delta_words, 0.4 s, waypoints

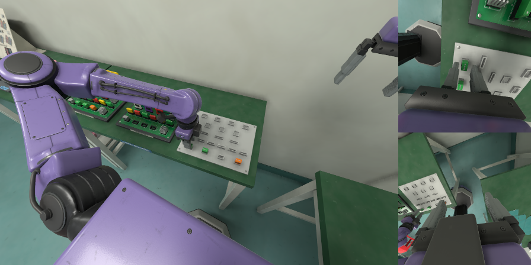R 405 220 304, 0 100 0, 89 0 -46, 94. L -39 496 304, 0 100 0, 35 0 94, 29. Camera 541, 0 82 58, 100 0 0

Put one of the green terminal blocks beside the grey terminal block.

R right 0 L down 18 tipaway 0
